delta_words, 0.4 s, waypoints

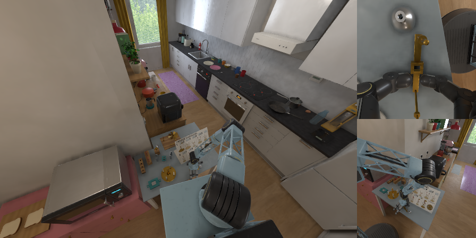R 149 1332 485, 1 100 -5, 8 -5 -100, 12, tips 0 -20 158, 30 125 157, 0 16 160, -30 122 159. Base. Camera 1337, 0 73 68, 100 0 0

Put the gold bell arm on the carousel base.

R right 0 close 12t500505500i500500500m500492500r500503497 B500500500
